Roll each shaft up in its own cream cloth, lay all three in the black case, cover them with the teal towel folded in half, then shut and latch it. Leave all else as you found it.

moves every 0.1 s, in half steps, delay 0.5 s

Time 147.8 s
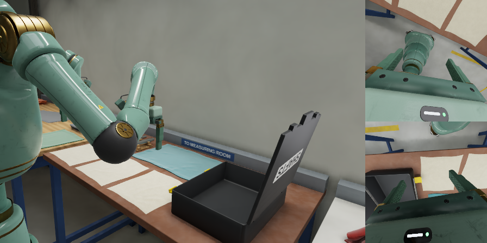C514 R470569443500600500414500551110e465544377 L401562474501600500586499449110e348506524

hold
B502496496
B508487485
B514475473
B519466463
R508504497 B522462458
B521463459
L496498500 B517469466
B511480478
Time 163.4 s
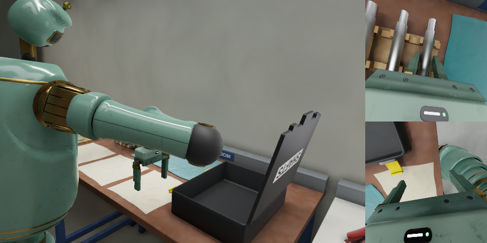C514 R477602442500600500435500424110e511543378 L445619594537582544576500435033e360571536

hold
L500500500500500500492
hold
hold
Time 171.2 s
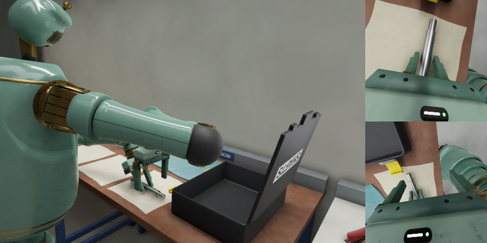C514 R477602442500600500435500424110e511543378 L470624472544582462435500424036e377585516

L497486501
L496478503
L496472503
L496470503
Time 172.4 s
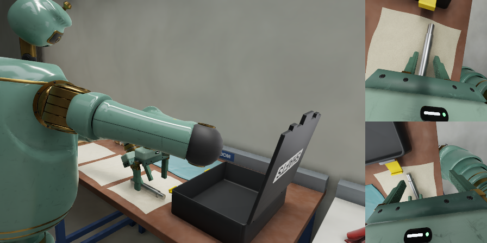C514 R477602442500600500435500424110e511544378 L469617473544582463435501424039e378582519

L497500501
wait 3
R498502499500500500496 L494498499501500503500
R497506501500500500485 L487500500505498507500
R495514502 L477500501510498512500
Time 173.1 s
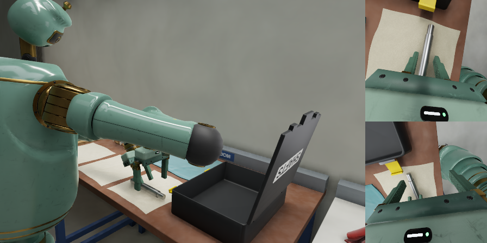C514 R477602442500600500435500424110e511544378 L469616473544582463435501424039e378582519

R494520503500500500486 L470500502514500516497
R491524504 L460500504519502521500
R490526506500500500485 L453500503521502524500
R488528505 L451500504522500527500
R490530506500500500486 L449500503522500527496
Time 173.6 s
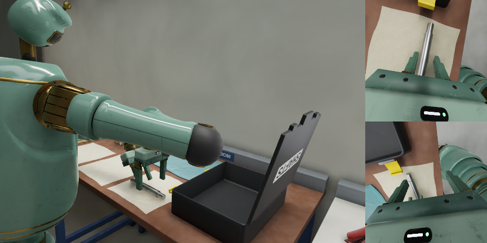C514 R477603442500600500435500424095e511544378 L468617473542583464435500424039e378581519

R490530506 L451500504522500527500
R490528506501500498489 L452498502520500526500
R491528504 L454500501519500524500
R492526503500500500493 L461506502517500520500
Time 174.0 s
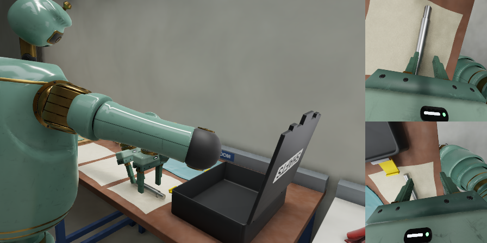C514 R476608443500600500435500424066e511547380 L460617474530592475435501424036e380576522

R495526502 L469512500512500515500
R497524501502500501497 L475518496508500511500
R498520499 L482520495
R498516499 L487520495
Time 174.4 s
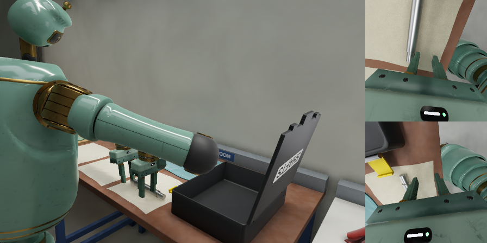C514 R474614445500600500435500424041e510551383 L449617474512599490435500424032e386569524

R500512500 L492516498
R500508500 L496510500
R500504500 L498504499
hold
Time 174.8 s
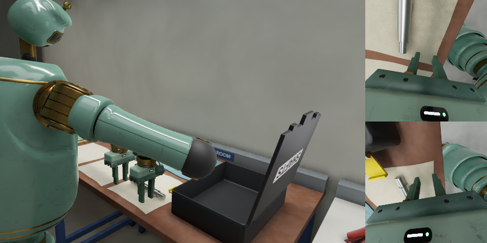C514 R473620445500600500435500424031e509554384 L442620474501600500435500424032e389566524

hold
L498500499
hold
hold
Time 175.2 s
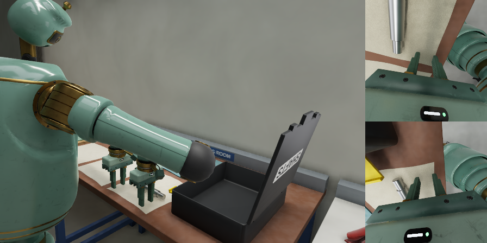C514 R473623445500600500435500424031e508556383 L441623474500600500435500424032e388568524

R500500500 L500502500
R500502500 L500506500e496512495
R501506503 L500508500
R501508503 L500508500
R501508503
L500502500
R500502500
